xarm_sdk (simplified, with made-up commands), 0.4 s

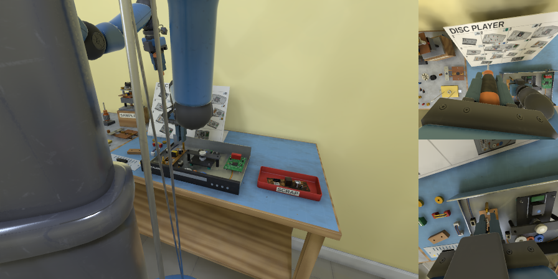R 443 -220 73, 0 0 -100, -58 -82 0, 11. L 612 -160 359, 20 -14 -97, -75 -66 -6, 29. Base. Camera -338 -132 436, 87 -24 -43, -26 -96 1
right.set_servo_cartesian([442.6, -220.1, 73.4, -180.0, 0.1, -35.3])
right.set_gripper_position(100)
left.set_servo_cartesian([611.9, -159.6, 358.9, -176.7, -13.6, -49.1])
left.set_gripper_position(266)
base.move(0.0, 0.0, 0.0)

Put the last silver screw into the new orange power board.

right.set_servo_cartesian([450.9, -304.2, 92.9, -179.8, 0.0, -30.3])
left.set_servo_cartesian([611.9, -159.5, 359.2, -176.7, -13.6, -49.1])
left.set_gripper_position(1)
base.move(0.0, 0.1, 0.0)
